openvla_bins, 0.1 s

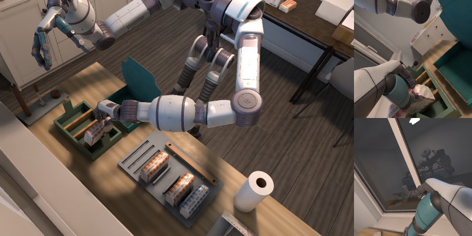R -363 -207 894, 50 85 15, -64 48 -60, 119, tips 21 -14 152, 30 130 154, 6 130 155. L -339 14 1265, -40 58 71, 71 69 -15, 6, tips 22 -45 151, 34 -70 154, 9 -73 154. Camera 1230, 11 -58 -81

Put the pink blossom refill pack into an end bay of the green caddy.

128 128 128 128 128 128 255 128 128 128 128 128 128 128 128 128 128 134 134 128 128 128 1 128 129 128 128 128 128 128 128 128
